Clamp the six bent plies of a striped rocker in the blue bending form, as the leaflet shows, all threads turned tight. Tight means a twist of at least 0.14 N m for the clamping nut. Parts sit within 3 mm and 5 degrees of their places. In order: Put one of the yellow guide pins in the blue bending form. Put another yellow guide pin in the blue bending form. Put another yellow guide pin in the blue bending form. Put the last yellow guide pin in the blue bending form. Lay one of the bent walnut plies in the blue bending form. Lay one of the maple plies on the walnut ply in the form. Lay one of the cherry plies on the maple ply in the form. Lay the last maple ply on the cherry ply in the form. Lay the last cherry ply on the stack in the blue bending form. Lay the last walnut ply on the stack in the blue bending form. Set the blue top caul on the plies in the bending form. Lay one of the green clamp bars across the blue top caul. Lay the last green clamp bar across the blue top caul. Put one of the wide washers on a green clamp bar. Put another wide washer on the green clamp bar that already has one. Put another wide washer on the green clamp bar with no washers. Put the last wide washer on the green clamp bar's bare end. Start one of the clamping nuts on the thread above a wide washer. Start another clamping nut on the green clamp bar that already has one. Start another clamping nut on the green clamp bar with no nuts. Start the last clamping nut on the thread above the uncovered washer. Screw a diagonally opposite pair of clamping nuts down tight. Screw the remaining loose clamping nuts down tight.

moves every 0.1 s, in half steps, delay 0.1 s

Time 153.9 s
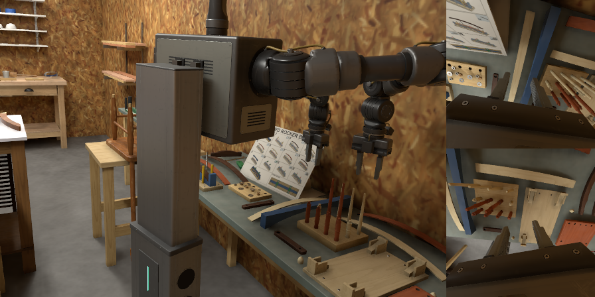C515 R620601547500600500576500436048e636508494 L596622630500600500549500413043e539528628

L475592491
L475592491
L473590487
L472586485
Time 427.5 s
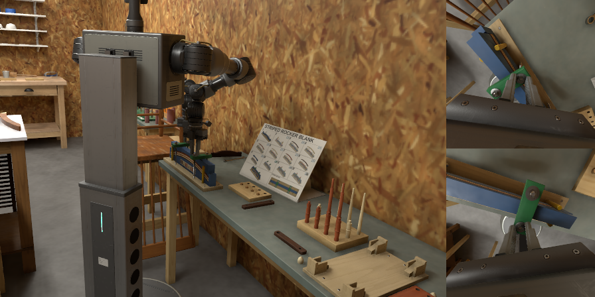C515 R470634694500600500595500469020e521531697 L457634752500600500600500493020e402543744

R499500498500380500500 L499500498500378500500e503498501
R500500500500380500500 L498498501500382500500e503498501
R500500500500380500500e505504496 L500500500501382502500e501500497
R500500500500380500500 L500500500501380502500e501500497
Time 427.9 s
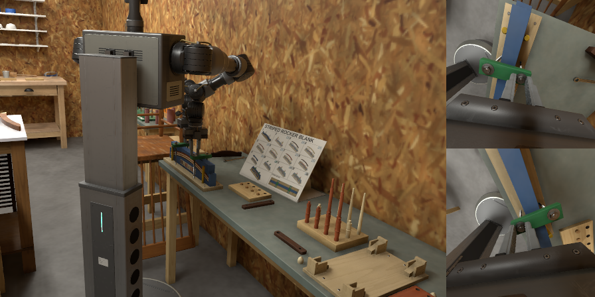C515 R470634694500600500584500554020e520529698 L457634752500600500569500572020e402543744

R502500499500382500500 L502500499500380500500e500502500
R501500502500380500500e500494500 L500500500500380500500e498500501
R498500501498378501500e509510494 L498500501500378500500e500498500
R497500499498380501500 L497500499500380500500e501498502
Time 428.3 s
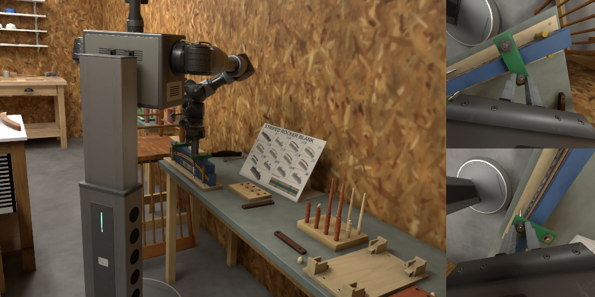C515 R470634694500600500514500599020e521530698 L457634752500600500489500599020e402543744

R500500500500382500500 L500500500500382500500e503502501
R502498499500390500500 L500498500500388500500
R500498500500428500500 L500498500500428500500
R499500498500472500500 L497500499501472502500
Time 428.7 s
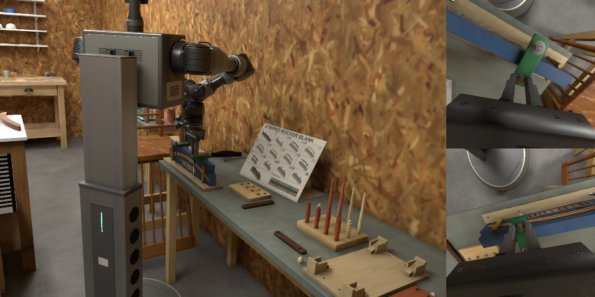C515 R470634694500600500438500579020e520528699 L457634752500600499420500560020e401544744

L500500500
hold
hold
R500500500500500500480 L500500500500502500480
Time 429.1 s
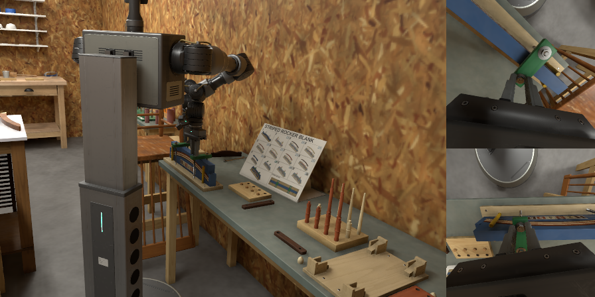C515 R470634694500600500434500575020e520528699 L457634752499600500417499556020e402545744

hold
hold
hold
R498500501500526500500 L499500498499524498500
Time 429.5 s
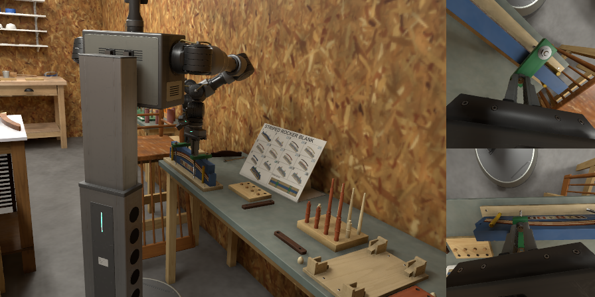C515 R470634694500600500434500575012e520528699 L457634752499600500417499556012e402544744

R498500501500570500500 L499500498499568498500
R498500501500602500500 L499500498500600500500
R498500501500614500500 L499500498500614500500e512470504
R498500501500614500500 L501500497500614500500
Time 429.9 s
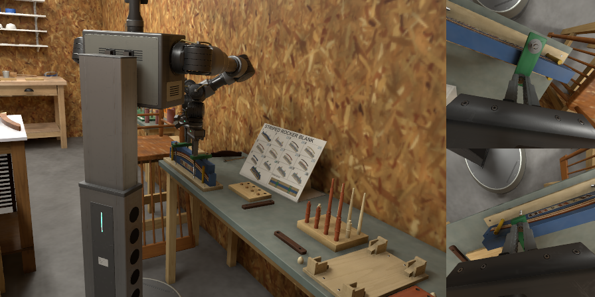C515 R470634694500600499481501598012e521531697 L457634752500600500456500590012e402541744

R498500501500612500500 L501500497500612500500
R498500501502614499500e507512495 L501500497498612501500
R498500501502614499500 L501500497498614501500
R498500501502614499500 L501500497500614500500
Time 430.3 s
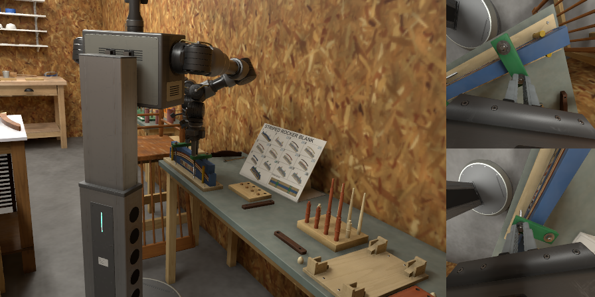C515 R470634694500600499559500581012e523534696 L457634752499600500536500593012e404535745

R498500501500616500500e505510496 L501500497500614500500e514468497
R498500501500614500500 L501500497498612501500
R498500501500614500500 L501500497498614501500
R498500501500614500500 L499500498498616501500e507488497
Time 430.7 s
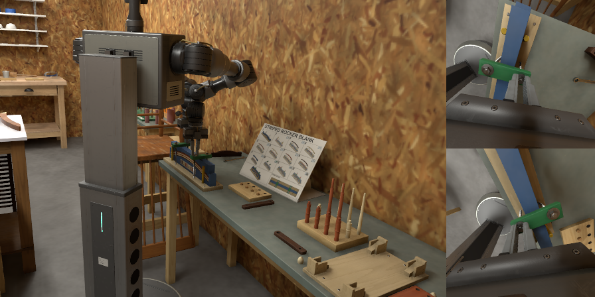C515 R470634694500600499599500511012e524536695 L457634752499600500593500538012e407529744

R498500501500614500500 L499500498498616501500e499496498
R500500500500614500500 L499500498498612501500e499500498
R500500500500614500500 L499500498498612501500e504502499
R500500500500614500500 L499500498498614501500e497502499
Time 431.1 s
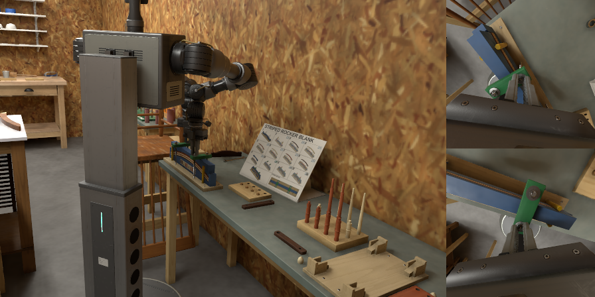C515 R470634694500600500575500434012e525539693 L457634752499600500590501457012e408528744

R500500500500614500500 L499500498498614501500e497500499
R500500500500614500500 L499500498498612501500e504498499
R500500500499614498500e494492507 L499500498498612501500e499500498
R500500500499588498500e492482512 L499500498498614501500e497504499
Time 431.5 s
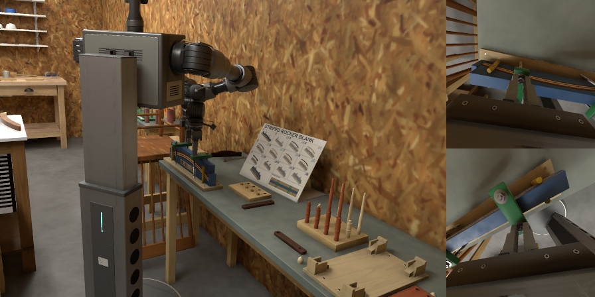C515 R470634694500600500502500400012e526541693 L457634752499600500529500404012e408528744

R500500500500544500500 L499500498498614501500e497502499
L499500498498614501500e500504500
L499500498498612501500e500502500
R500500500500500500500 L499500498498590501500
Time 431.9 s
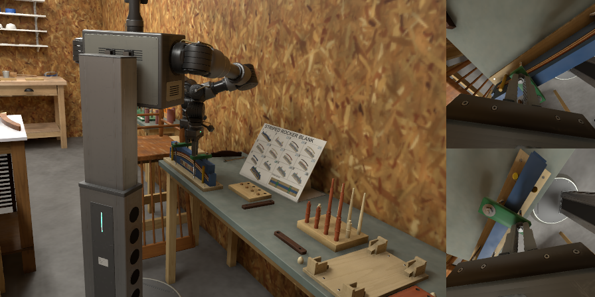C515 R470634694500600500473500404012e525539693 L457635752500600500450500414012e407529744

L499500498498546501500e497500499
hold
hold
hold
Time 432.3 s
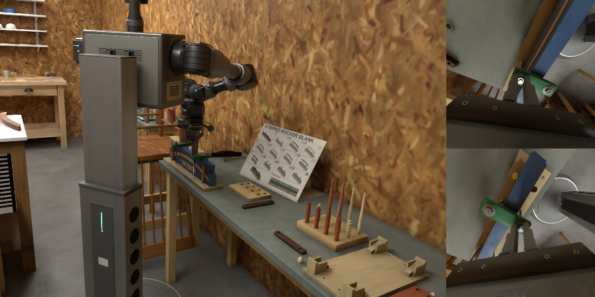C515 R470634694500600500473500404012e525539693 L457635752499600500426500433012e407529744

R500500500500544500500 L499500498500498500510
R500500500500588500500e501506497 L499500498500492500508
R500500500500608500500 L499500498500456500500
R500500500500602500500 L501502502500416500500
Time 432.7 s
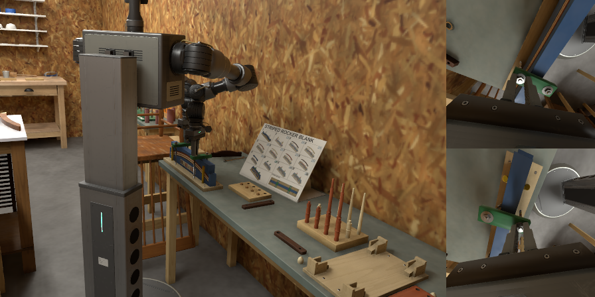C515 R470634694500600500437500422012e526540693 L457634752499600500429500429020e407530744

R500500500500566500500 L499500503500394500500
L499500503500392500500
R500500500500506500500 L498500501500392500500
L500500500500392500500
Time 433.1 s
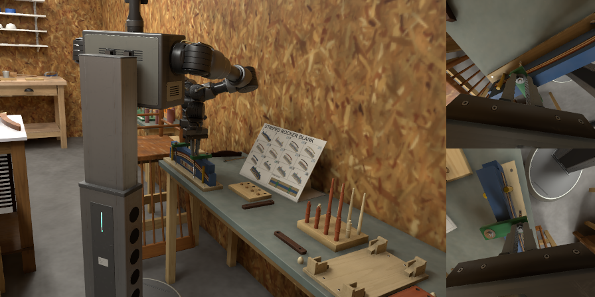C515 R470634694500600500412500452012e526542692 L457634752500600500496500400020e404536745

L500500500500392500500
L500500500501392502500
L500500500501392502500
L502500499502392499500
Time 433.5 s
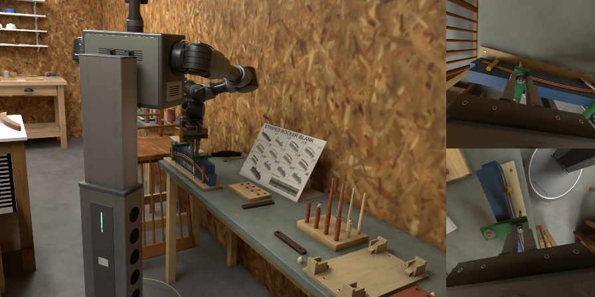C515 R470634694500600500412500452012e526542692 L457634752499600499568500427020e402541744

L500500500502392499500e496512500
L500500500500394500500e502502499
L500500500500392500500e502500499
L499500498500394500500e503500501
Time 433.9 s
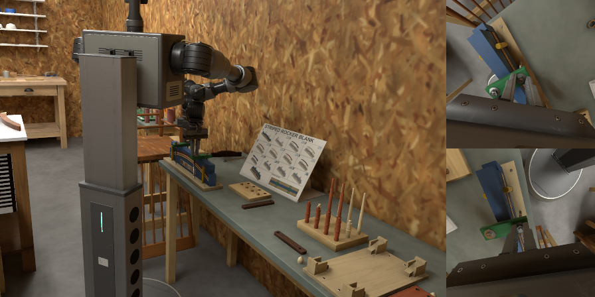C515 R470634694500600500412500452012e526542692 L457634752500600500600500496020e402543744

L500500500501392502500
L500500500500398500500e503496501
L499500498500434500500
L498500501
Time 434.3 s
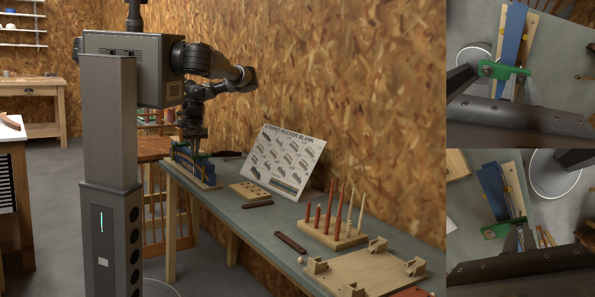C515 R470634694500600500412500452012e526542692 L457634752500600500577500564020e402543744

L500500500500496500500
hold
L500500500
R500500500500500500510 L500500500500500500480
R500500500500500500508
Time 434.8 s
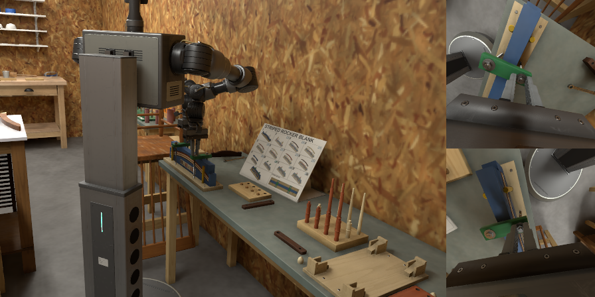C515 R470634694500600500412500452012e526542692 L457634752500600500574500568020e402543744

hold
hold
R500500500500476500500 L499500498500524500500
R500500500500436500500 L499500498500568500500
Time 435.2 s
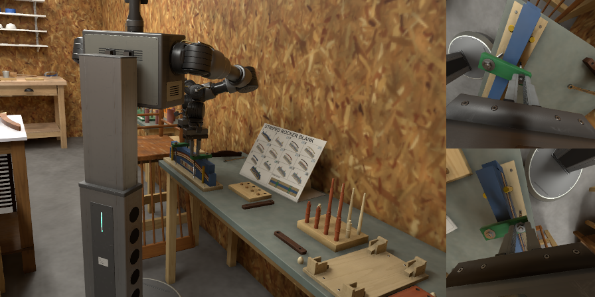C515 R470635694500600500413500451020e526542692 L457634752500600500575500566012e402543744

R500500500500406500500e490486508 L499500498500598500500
R499500498500394500500 L500500500500612500500
R498498501500392500500 L500500500498588501500
R498498501500392500500 L500500500498546501500
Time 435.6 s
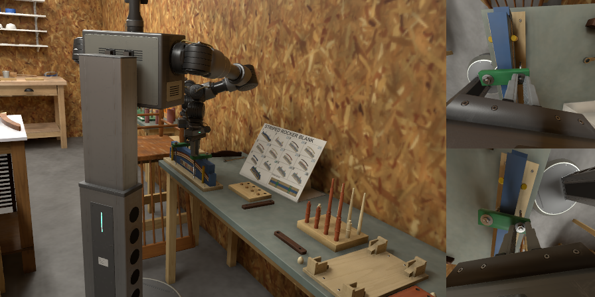C515 R470635694500600500462500407020e525539693 L457634752500600500600500506014e403538745

R500500500500392500500 L500500500500516500500
R500500500500394500500e494486507
R500500500500392500500
R500500500500392500500
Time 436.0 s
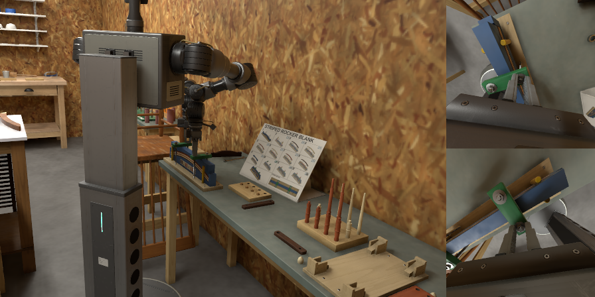C515 R470634694500600500539500408020e524537695 L457634752500600500600500494014e403538745

R500500500500394500500e494486507
R500500500500392500500
R500500500500392500500
R502500499500392500500
